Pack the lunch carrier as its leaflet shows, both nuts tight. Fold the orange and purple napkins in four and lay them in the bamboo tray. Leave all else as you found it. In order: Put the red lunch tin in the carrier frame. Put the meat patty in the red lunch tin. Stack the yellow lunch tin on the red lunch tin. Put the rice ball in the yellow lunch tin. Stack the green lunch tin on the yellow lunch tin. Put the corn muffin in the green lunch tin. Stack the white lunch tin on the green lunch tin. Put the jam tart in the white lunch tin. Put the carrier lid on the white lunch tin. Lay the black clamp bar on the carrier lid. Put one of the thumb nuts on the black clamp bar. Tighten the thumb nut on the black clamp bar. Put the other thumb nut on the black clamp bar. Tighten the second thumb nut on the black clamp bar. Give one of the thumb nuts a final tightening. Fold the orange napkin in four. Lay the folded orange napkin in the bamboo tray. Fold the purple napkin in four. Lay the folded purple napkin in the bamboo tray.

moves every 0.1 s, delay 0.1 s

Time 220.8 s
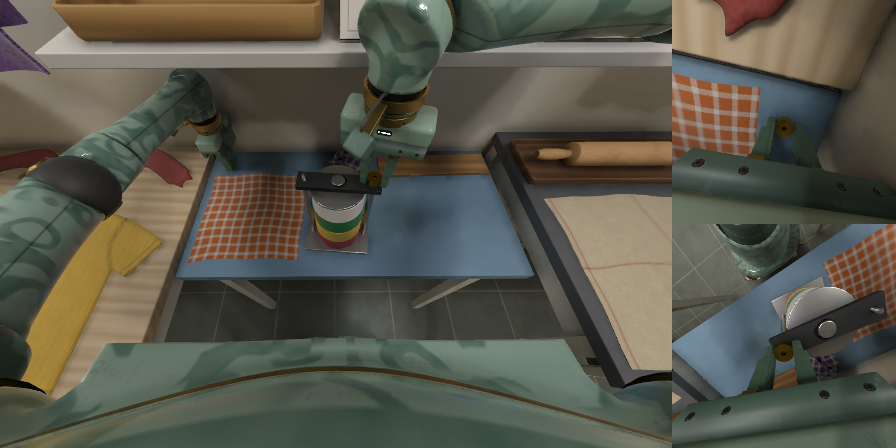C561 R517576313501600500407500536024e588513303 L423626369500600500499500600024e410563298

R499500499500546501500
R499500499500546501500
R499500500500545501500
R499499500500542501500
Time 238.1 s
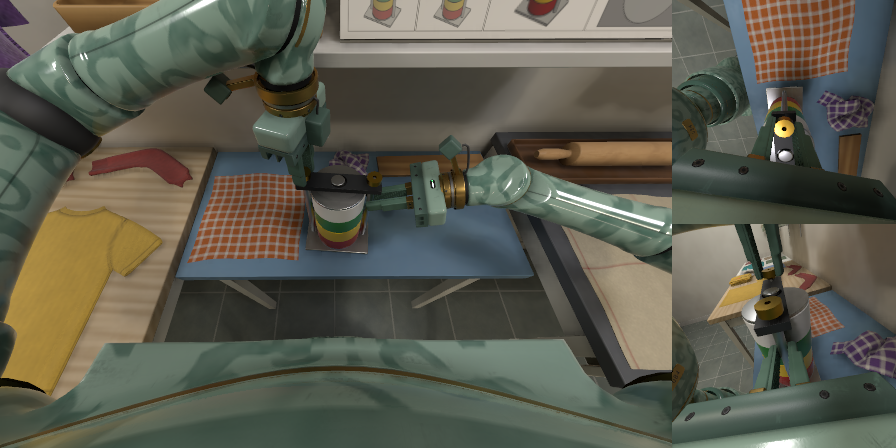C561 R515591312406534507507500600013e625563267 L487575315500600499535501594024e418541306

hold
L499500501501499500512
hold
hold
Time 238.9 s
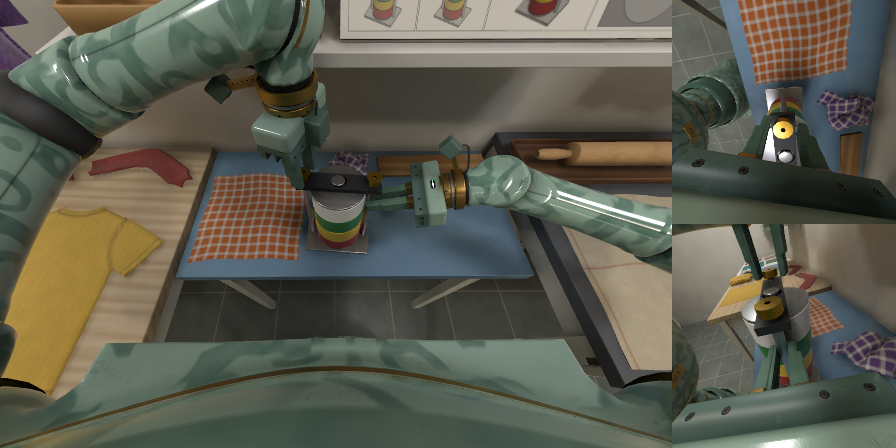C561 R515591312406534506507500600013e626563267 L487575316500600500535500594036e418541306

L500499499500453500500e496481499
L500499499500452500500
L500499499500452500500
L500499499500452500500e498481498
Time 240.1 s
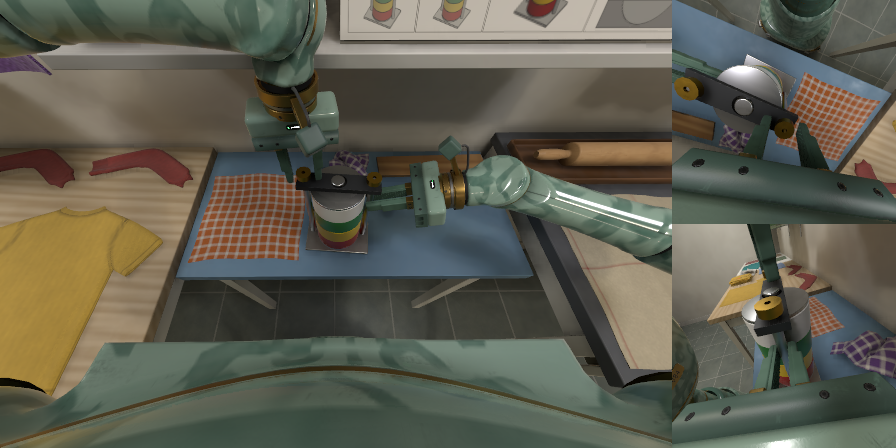C561 R515591312406534506507500600013e625564267 L487575316500600500401500485036e416515303

L500500500500472500500
hold
L500499499500499500500
hold
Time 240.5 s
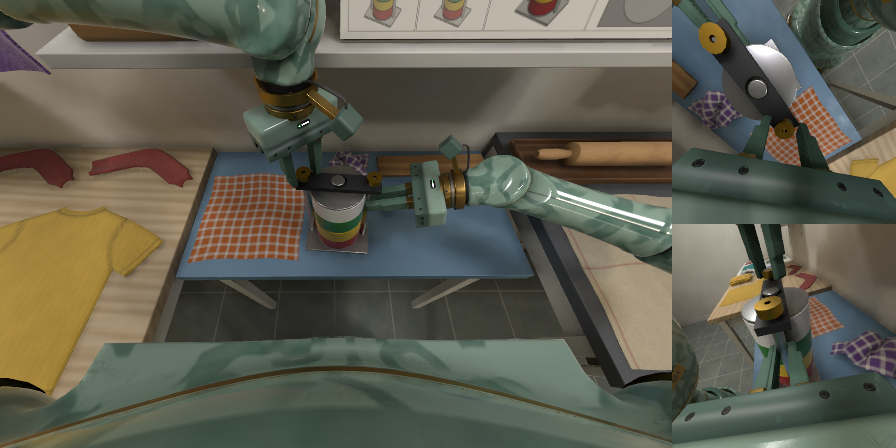C561 R515591312406534506507500600013e626563267 L487575316500600500422500437036e416510302

hold
L499500499500501500464
hold
L500500500500500500500
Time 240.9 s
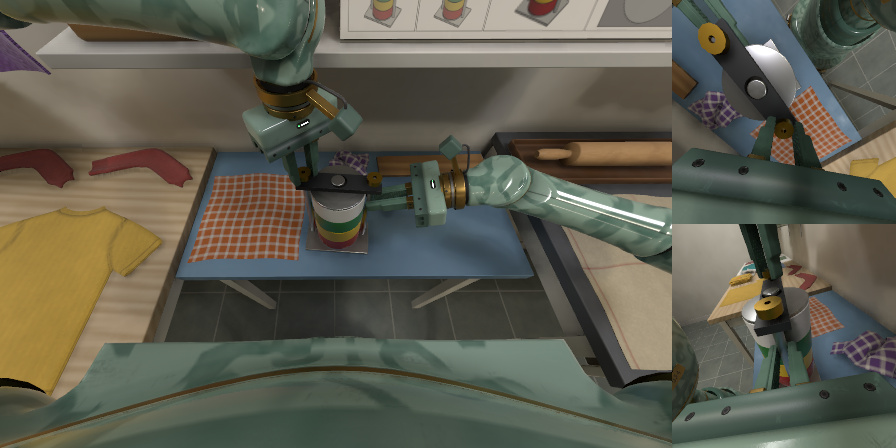C561 R515591312406534506507500600013e626563267 L487575316501600500422500438024e416510302

hold
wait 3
L500500500500503500500
L500500500500521500500
L500500500500539500500
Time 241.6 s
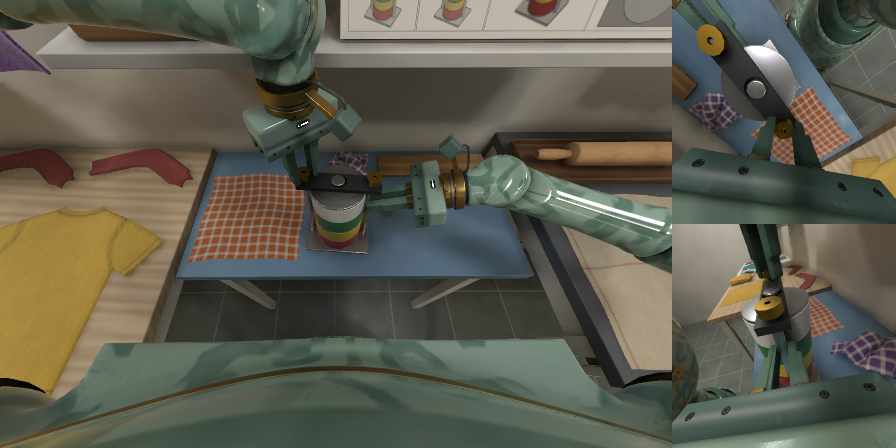C561 R515591312406534506507500600013e626563267 L487575316500600500418500443024e416510302

L500500500500547500500
L500500500500549499500e498523505
L500500500500549499500
L500500500501549499500
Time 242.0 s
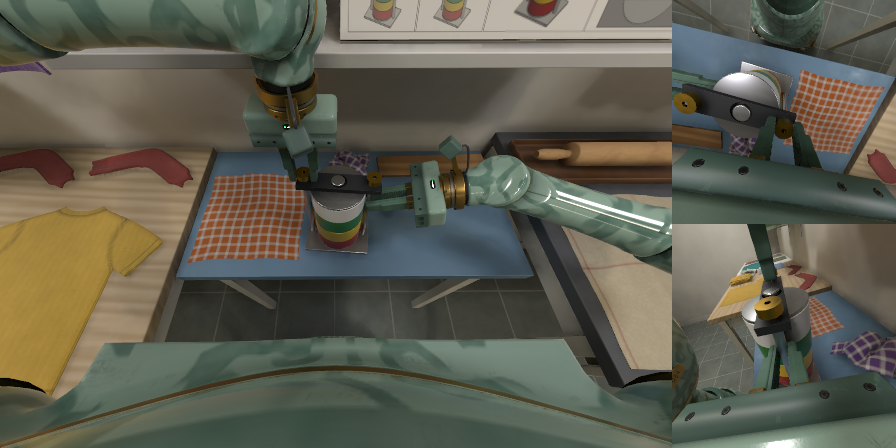C561 R515591312406534506507500600013e626564267 L487575316500600499400500509024e415518304

L501500500501550499500e501522504
L501500501500550499500
L501500501500549499500
L501500500501549499500e502522502
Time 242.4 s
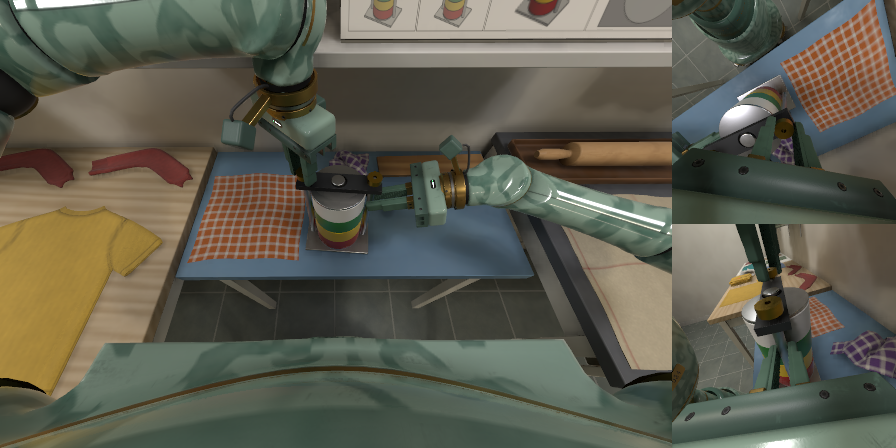C561 R515591312406534507507500600013e626563267 L487575316500600499434501575024e416527305

L501500500501549499500
L501500500500549499500e505522502
L501500500500549500500
L501500500500546499500
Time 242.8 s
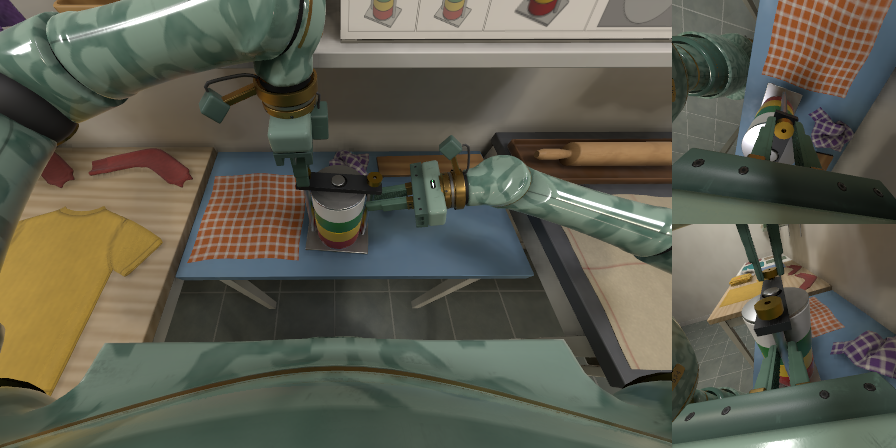C561 R515591312406534506507500600013e626563267 L487575316500600499502501600024e417535306

L501499500500528499500e504514500
L501499500501510500500
hold
hold
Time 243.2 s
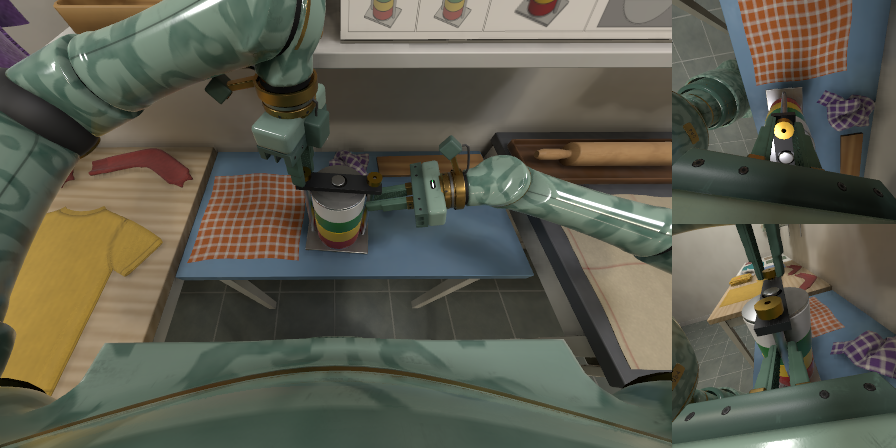C561 R515591312406534506507500600013e626563267 L487575316500600500536500593024e418541306

L501499500500500499512
hold
hold
hold
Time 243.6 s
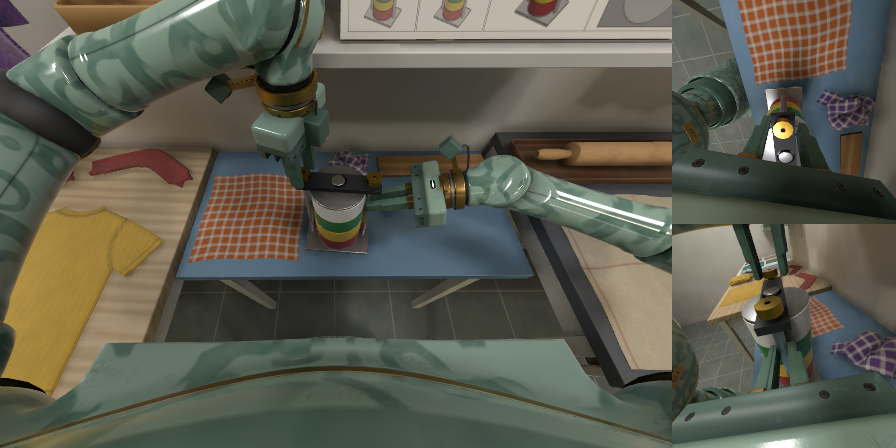C561 R515591312406534506507500600013e626563267 L487575316501600499536500593036e418541306

L500500499500489500500
L500500498500469500500
L500499498500456501500e496482500
L500499499500452501500
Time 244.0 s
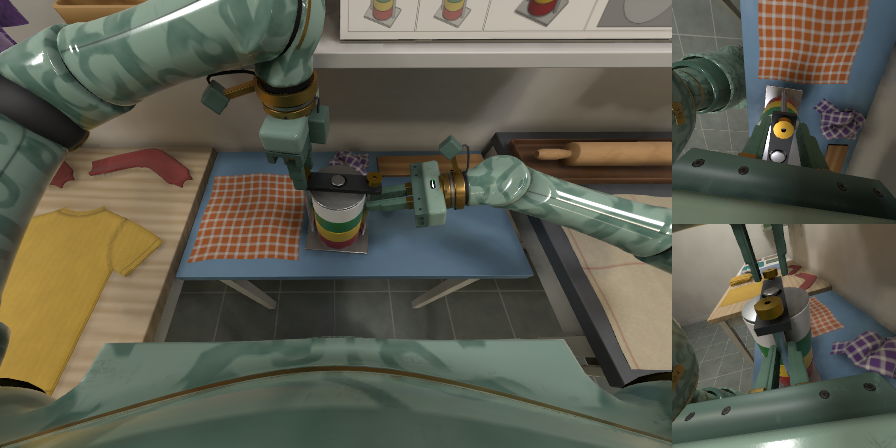C561 R515591312406534506507500600013e626563267 L487575316500600500506500600036e417538306

L500499500500451500500
L500499499500451499500e495482497
L500499499500452500500
L500499499500452500500
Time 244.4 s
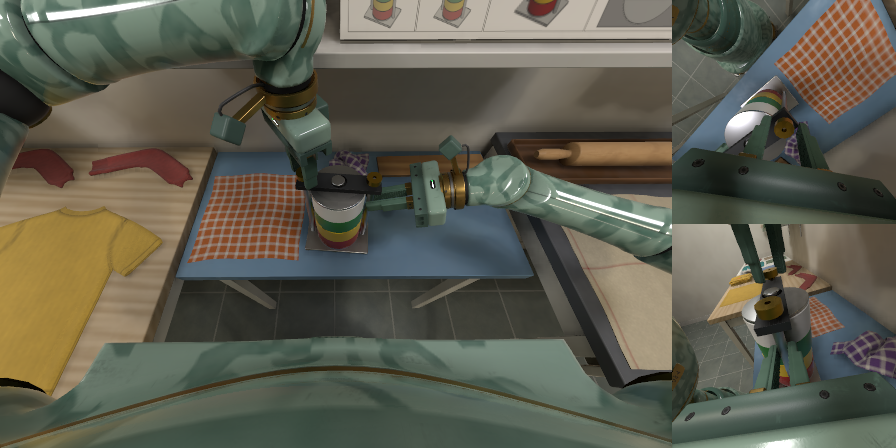C561 R515591312406534506507500600013e626564267 L487576316500600500436500577036e416530306

L500499499500452500500e498481497
L500499499500452500500
L500499499499451500500
L500499499500451500500e500482496
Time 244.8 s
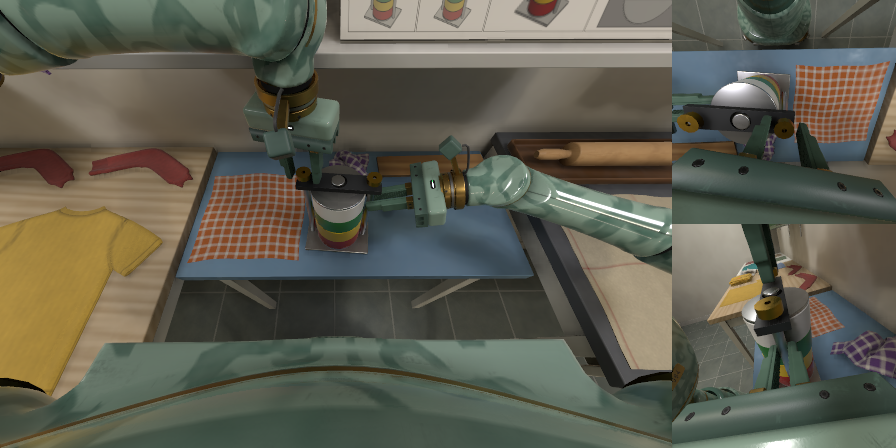C561 R515591312406534506507500600013e626563267 L487575316500600500401500513036e415520304

L500500499500452500500
L500500499500452500500
L500499499500463500500
L500499499500483500500
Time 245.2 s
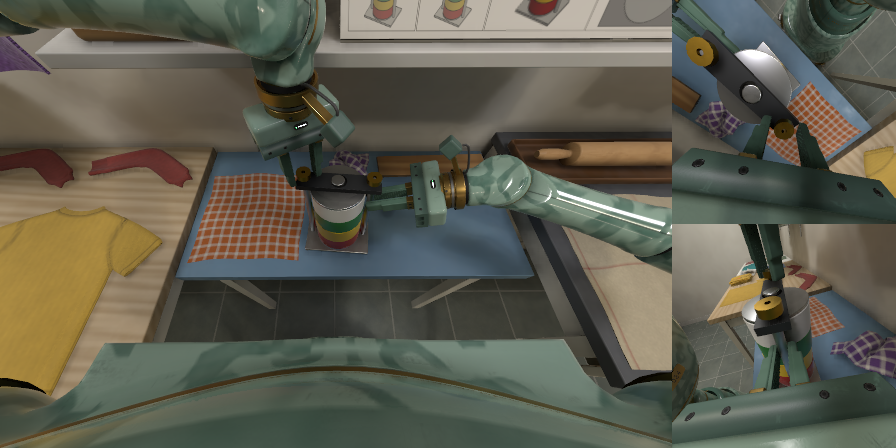C561 R515591312406534506507500600013e626563267 L487575316500600500417500444036e416512302

L500499500500496500500
hold
L500499499
L500499499500501500464
hold
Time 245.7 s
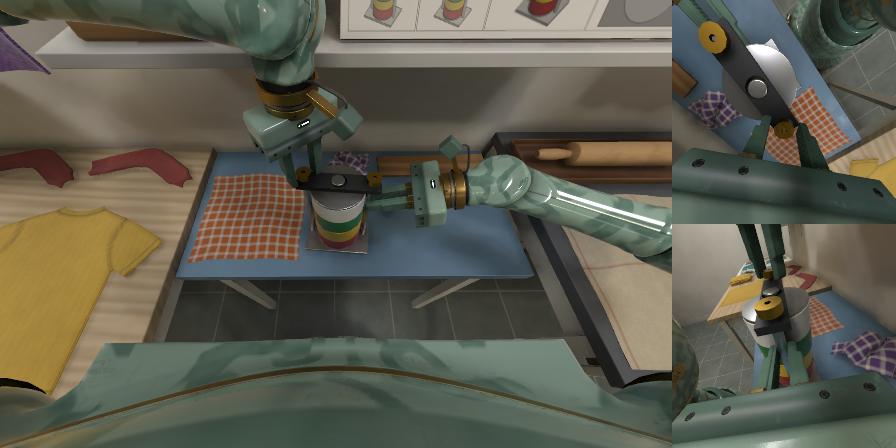C561 R515591312406534506507500600013e626563267 L487575316500600500422500437036e417509302

L500500499500500500500
hold
hold
hold
L500500499500521500500e498511503
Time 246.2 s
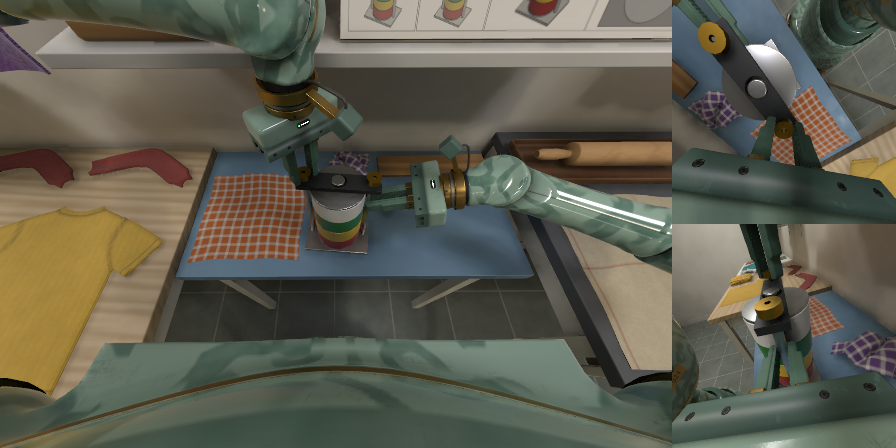C561 R515591312406534506507500600013e626563267 L487575316500600500422500437024e417509301

L500500499500542500500
L500500499500548499500
L500500500500548499500e499522505
L500500500500549500500
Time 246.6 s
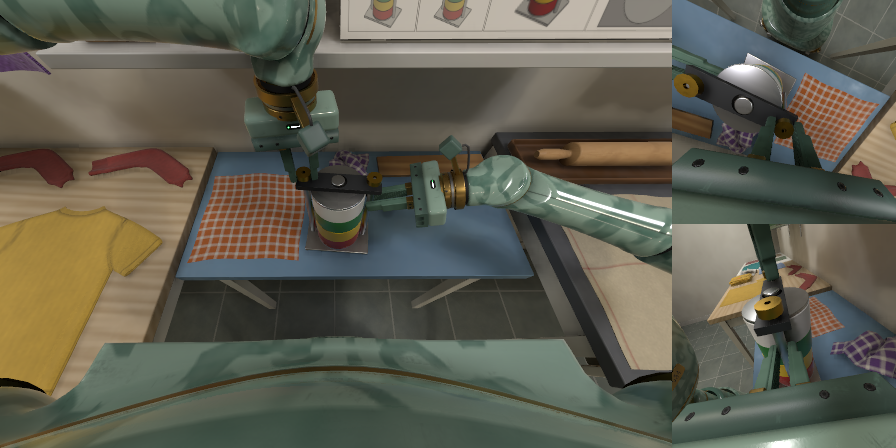C561 R515591312406534506507500600013e626563267 L487575316500600500400500491024e416516303

L501500500500549499500
L501500500500549499500e501523504
L501499500500548499500
L501499500500548499500
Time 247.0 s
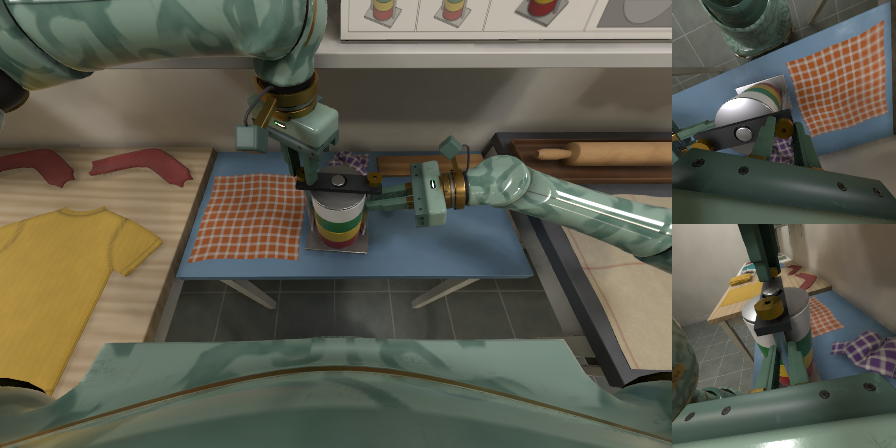C561 R515591312406534506507500600013e626563267 L487575316500600499421500562024e416525305

L501499500501549499500
L501499500500549499500e503523502
L501499500500548499500
L501499500500548499500
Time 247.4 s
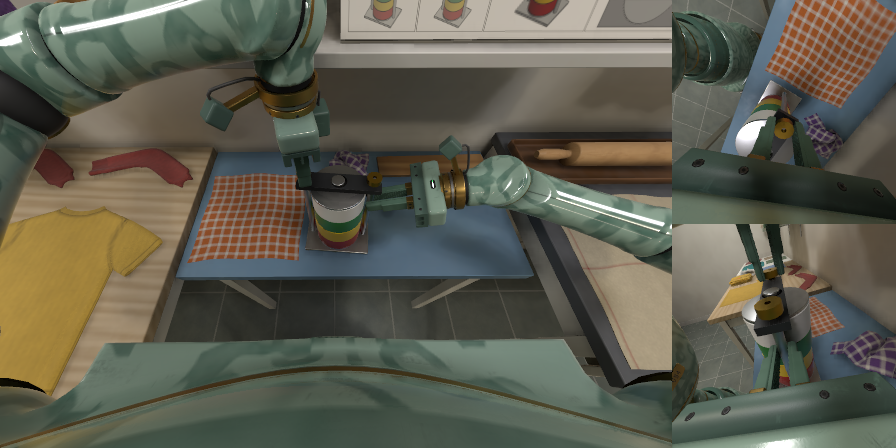C561 R515591312406534506507500600013e626563267 L487575316500600499484501599024e416533306

L501499500500546499500e505519501
L501499500501528499500
L501499499501509499500
hold
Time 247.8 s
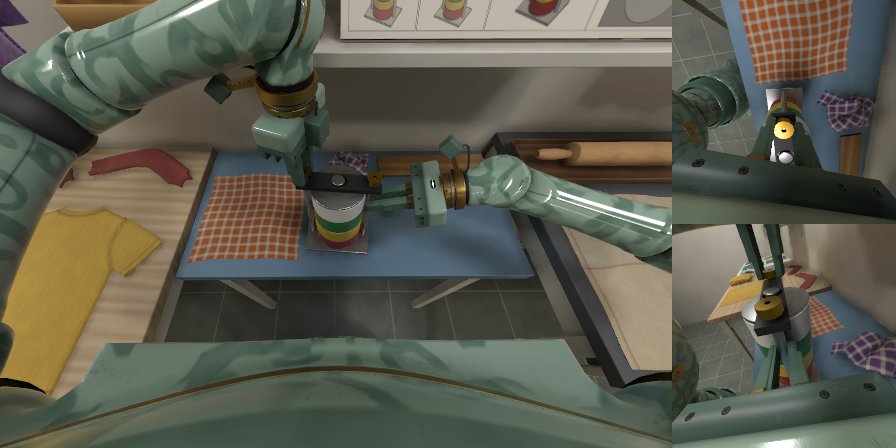C561 R515591312406534506507500600013e626563267 L487575316500600500536500593024e418540306

L501499499500500500500
hold
hold
L501499499500500500512
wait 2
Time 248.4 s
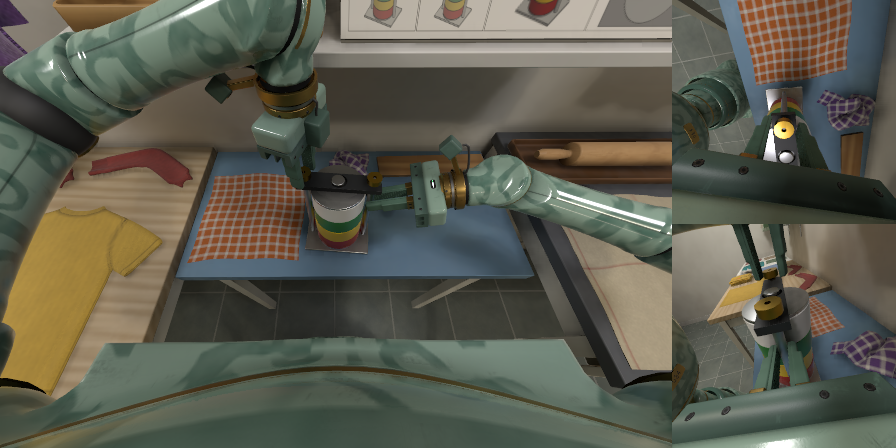C561 R515591312406534506507500600013e626563267 L487575316500600500537500593036e418540306

L500500500
L500500500500496500500
L500500499500479500500
L500499499500461500500e496486499
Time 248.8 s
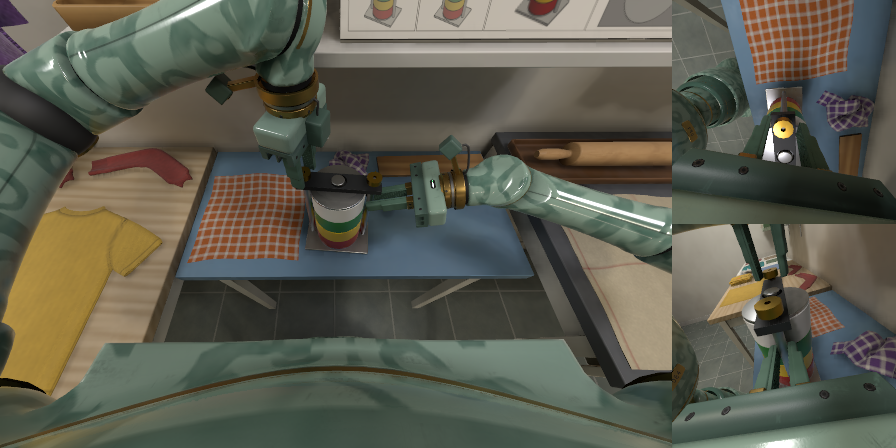C561 R515591312406534506507500600013e626563267 L487575316500600499534500594036e418540306

L500499499500453500500
L500499499500451500500
L500499499500452500500e497483499
L500499499500452500500
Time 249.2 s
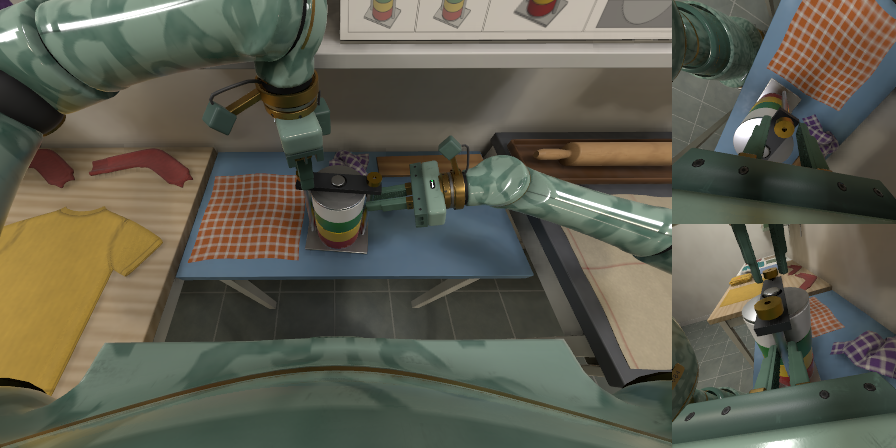C561 R515591312406534506507500600013e625564267 L487575316500600500460500592036e416532306

L499500499500451500500
L500499499500451500500
L500499499500452500500e500483497
L500499499500452500500
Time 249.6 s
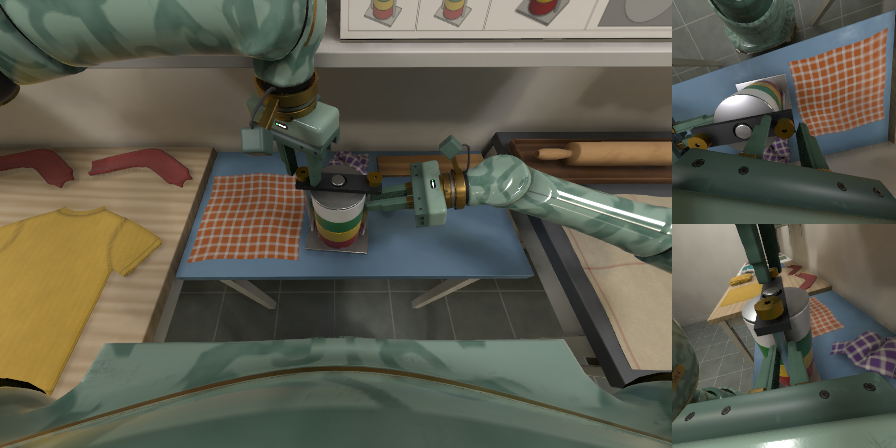C561 R515591312406534506507500600013e626563267 L487575316500600500408500540036e415523305

L500500499499452500500
L500500499499452500500
L500499499500452500500e502483496
L500499499500455500500
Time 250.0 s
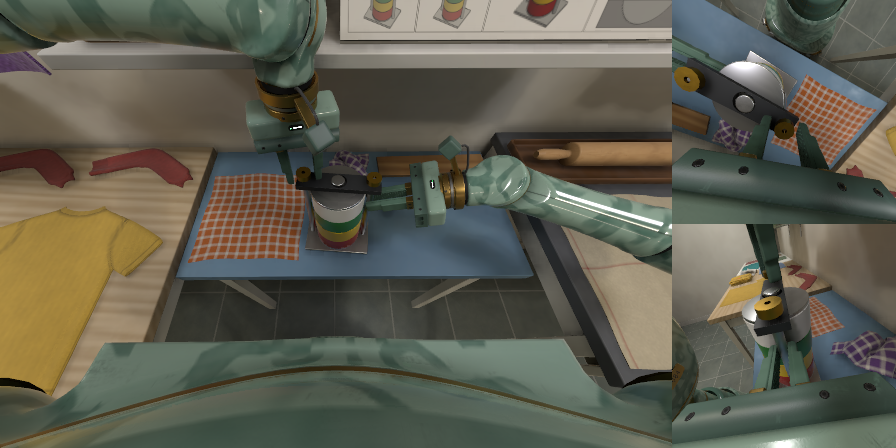C561 R515591312406534506507500600013e625564267 L487576316500600499406500467036e416515303

L500499499500472500500
hold
hold
hold
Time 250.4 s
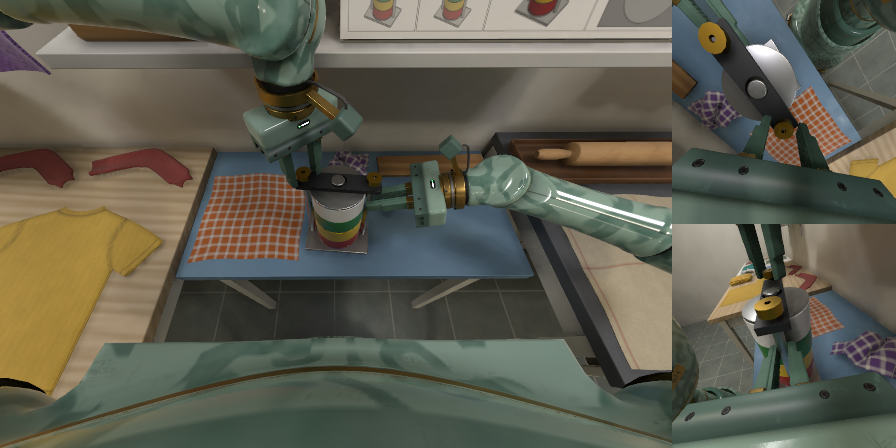C561 R515591312406534506507500600013e626563267 L487575316500600500422500437036e416510302

L500500499500500500464
hold
hold
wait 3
L500499499500521500500
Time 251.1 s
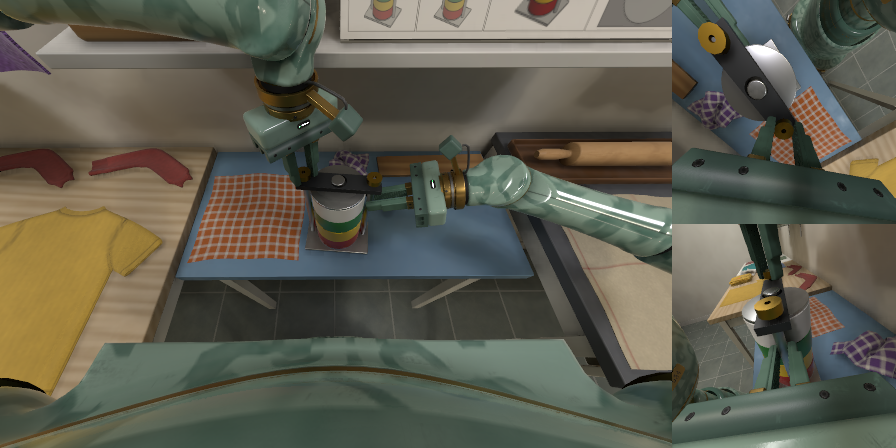C561 R515591312406534506507500600013e626563267 L487575316500600500422500437024e416510302

L500499499500542500500
L500499500500548499500
L500499500500548499500e498523505
L500499500501548499500
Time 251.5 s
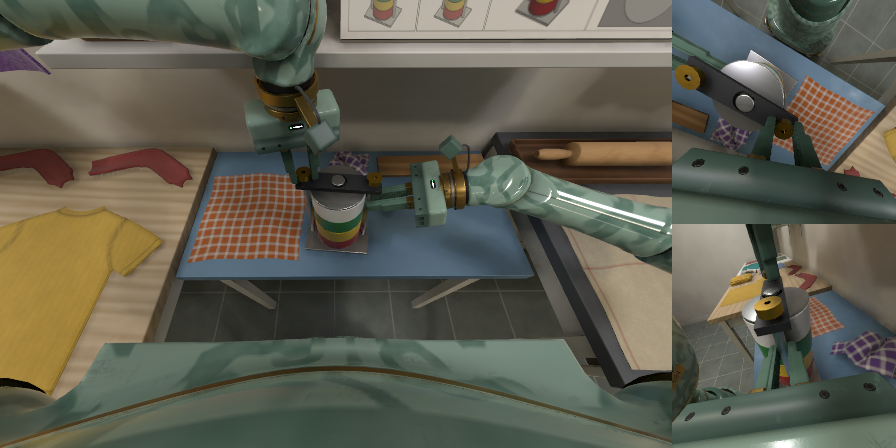C561 R515591312406534506507500600013e626563267 L487575315500600499402500482024e416516303

L501499500501549499500
L501499500500549499500
L501499500500548499500e501521503
L501499500501548499500
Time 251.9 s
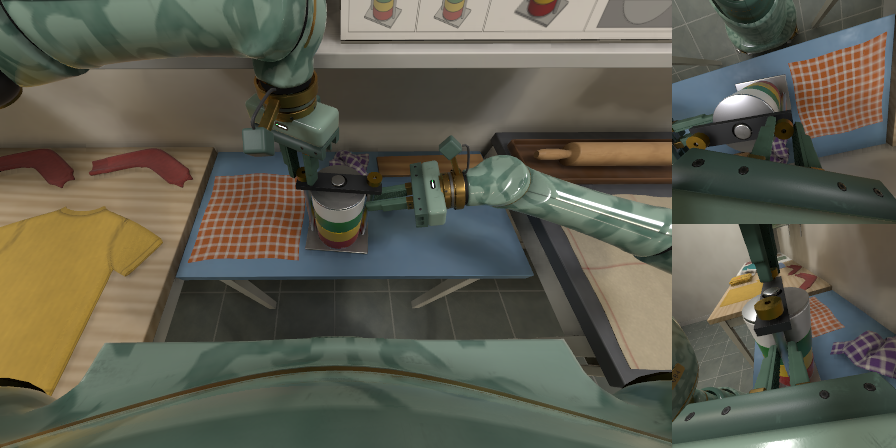C561 R515591312406534506507500600013e626563267 L487576316500600499416500554024e415525305

L501499500501549499500
L502499500500549499500e504521502
L502499500500548500500
L502499500500548499500e506521502
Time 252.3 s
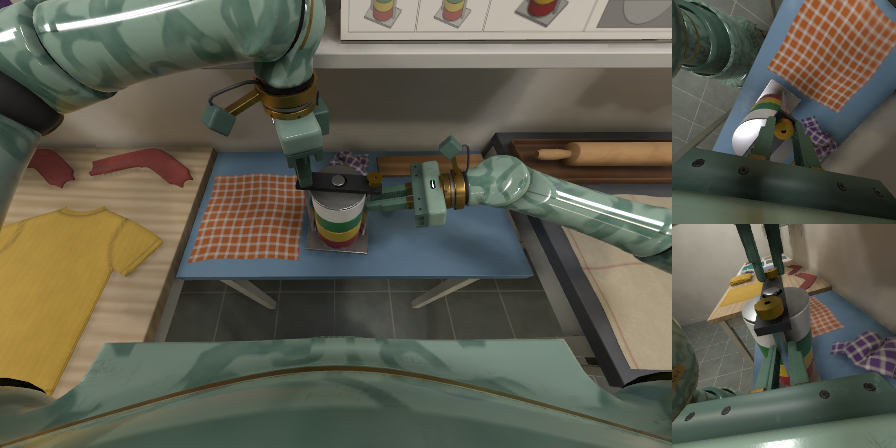C561 R515591312406534506507500600013e626563267 L487576316500600499475500597024e416534306

L502499499500545499500
L501499499501528499500
hold
hold
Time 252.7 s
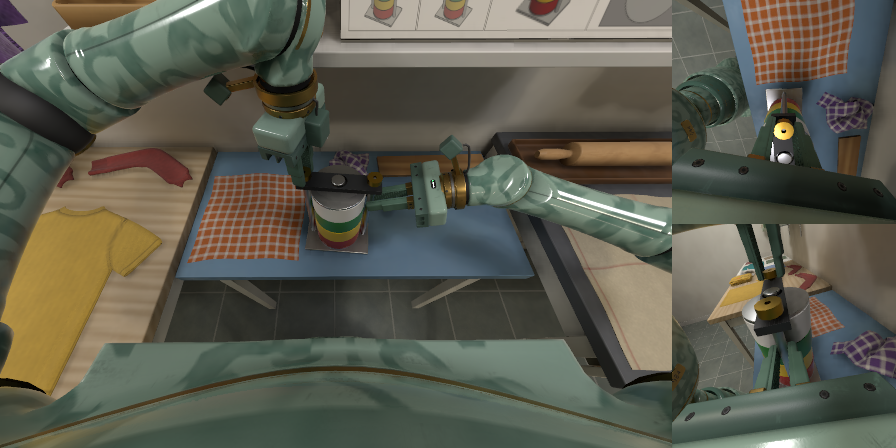C561 R515591312406534506507500600013e626563267 L487575316500600500535500594024e418540306

L502499499500500500500
hold
hold
L502499499500500499512
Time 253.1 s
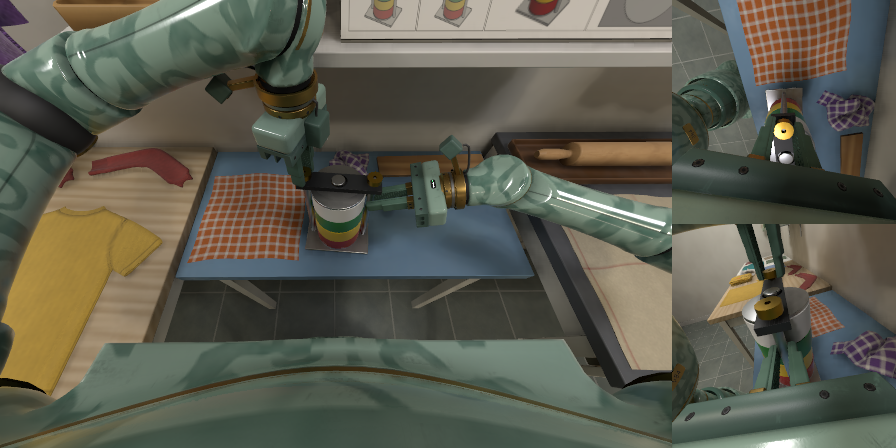C561 R515591312406534506507500600013e626563267 L487575316500600500536500593024e418540306

hold
L501499499500499500500
hold
L500500499500496500500
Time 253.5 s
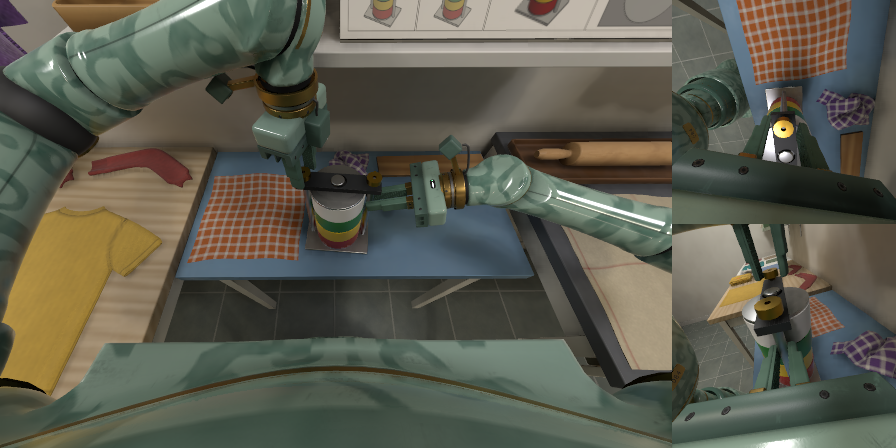C561 R515591312406534506507500600013e626563267 L487575316500600500537500593036e418540306

L500500499500479500500
L500499499500461500500e496486499
L500499499500453500500
L500500499500452500500e497482499
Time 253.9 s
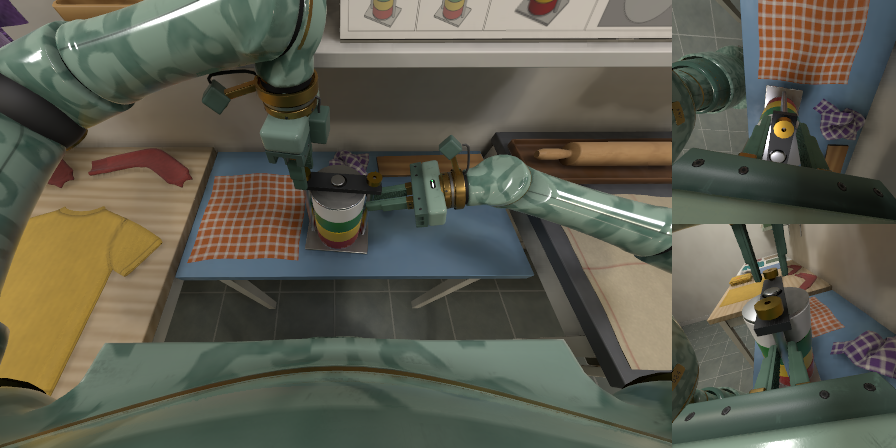C561 R515591312406534506507500600013e626563267 L487575316500600500506500600036e417537306

L500499499500452500500
L499499499500451500500
L499499499500451500500e497481497
L500499499499452500500
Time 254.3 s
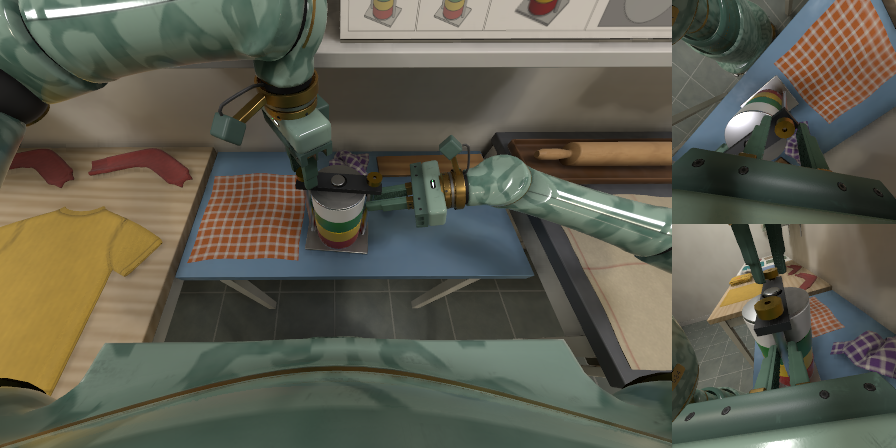C561 R515591312406534506507500600013e626563267 L487575316500600500436500577036e416527305

L501499499499452500500
L500499499500452500500e500483497
L500500499500452500500
L500500499500452500500
